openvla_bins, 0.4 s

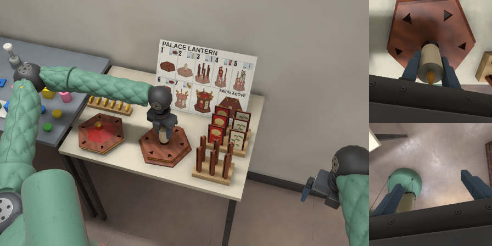R 379 224 964, 2 63 78, 87 38 -33, 110. L -84 42 1448, 2 63 78, 87 38 -33, 37. Base. Camera 1236, -2 -63 -78

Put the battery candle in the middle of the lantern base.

128 128 128 128 128 128 255 128 132 134 127 129 127 63 128 128 128
